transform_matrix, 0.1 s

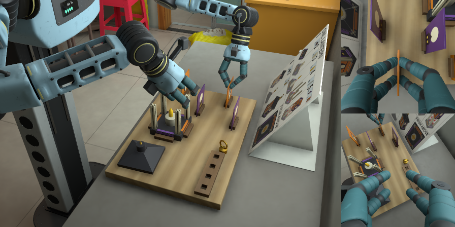R 486 -149 283, 23 50 -83, 91 -42 0, 25, tips 19 -20 131, 19 21 131, -19 23 131, -19 -23 131. L 534 194 107, -4 -43 -90, -100 0 4, 0, tips 19 7 130, 19 -6 131, -19 -7 130, -19 7 130. Base. Camera 736 -826 798, -30 72 -62, 93 36 -3
right matrix: 0.353 0.907 0.231 0.486 0.756 -0.422 0.501 -0.149 0.551 -0.002 -0.834 0.283; gripper: 0.025; thumb: 0.019 -0.020 0.131; index: 0.019 0.021 0.131; middle: -0.019 0.023 0.131; ring: -0.019 -0.023 0.131
left matrix: 0.017 -0.999 -0.042 0.534 -0.904 0.003 -0.427 0.194 0.426 0.045 -0.903 0.107; gripper: 0.000; thumb: 0.019 0.007 0.130; index: 0.019 -0.006 0.131; middle: -0.019 -0.007 0.130; ring: -0.019 0.007 0.130
base: 0.000 0.000 0.000

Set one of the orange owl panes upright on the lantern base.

right index: 0.019 0.021 0.132
left matrix: 0.017 -0.999 -0.042 0.533 -0.904 0.003 -0.427 0.194 0.427 0.045 -0.903 0.117; thumb: 0.019 -0.008 0.122; index: 0.019 0.018 0.116; middle: -0.019 0.016 0.117; ring: -0.019 -0.015 0.118
